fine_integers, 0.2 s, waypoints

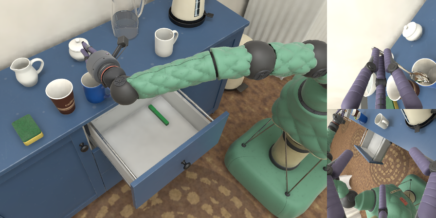R 461 -40 578, 25 81 -53, 85 -45 -28, 102. L 575 774 464, 98 -9 -17, -16 -85 -50, 10. Camera -70 1036 1075, 43 -40 -81, -65 -76 4
46135,-4017,57774,-20277,-10164,-8713,10192,57533,77373,46397,-20997,6788,-18110,1033

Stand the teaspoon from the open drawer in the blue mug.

46133,-4012,57780,-20264,-10168,-8722,10197,59905,77450,45537,-20253,6812,-18659,0
